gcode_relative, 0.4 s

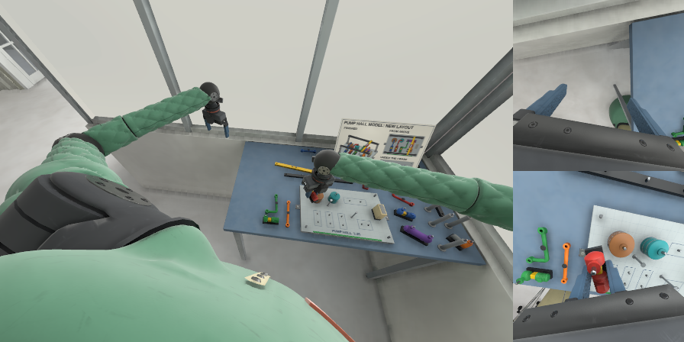R 581 30 109, 1 0 -100, 72 -69 0, 27. L 658 589 169, 0 0 -100, 0 -100 0, 110. Base. Camera 129 44 753, 54 31 -78, 50 -86 0

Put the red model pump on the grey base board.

T1 G91 G1 X-17.1 Y-91.3 Z-17.0 A0.2 B-0.1 C-18.8 S16.7
T2 G91 G1 X-0.3 Y-0.1 Z0.3
